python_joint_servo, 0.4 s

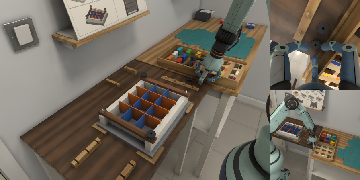R joints 56 31 116 39 26 0, 279 -371 25, 21 -1 -98, -1 -100 1, 38, tips 0 -27 132, 24 14 132, -23 14 132. Torso joints 279. Base. Camera 115 436 554, 46 -65 -61, -82 -57 -2
arm.servo_j([0.975, 0.542, 2.032, 0.683, 0.447, 0.002])
arm.gripper.move(0.038)
arm.move_thumb(0.000, -0.027, 0.132)
arm.move_index(0.024, 0.014, 0.132)
arm.move_middle(-0.023, 0.014, 0.132)
torso.move(0.279)
base.move(0.000, 0.000, 0.000)

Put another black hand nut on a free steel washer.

arm.servo_j([0.950, 0.590, 2.014, 0.735, 0.423, -0.028])
arm.move_index(0.024, 0.013, 0.133)
arm.move_middle(-0.024, 0.014, 0.133)
